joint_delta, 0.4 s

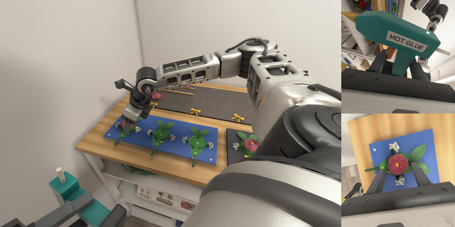R joints 92 63 -103 113 -104 56 25, 475 -229 903, 37 21 -91, 49 -87 0, 61. L joints 3 34 -28 136 88 -55 -136, 267 -16 975, 0 -98 -18, 0 -18 98, 53. Torso joints 393. Base. Head -46 40. Camera 99 -61 1276, 54 -55 -64, -71 -70 0

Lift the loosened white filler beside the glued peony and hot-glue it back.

R493550497544495492470500 L500500500500501500500499 B500500500
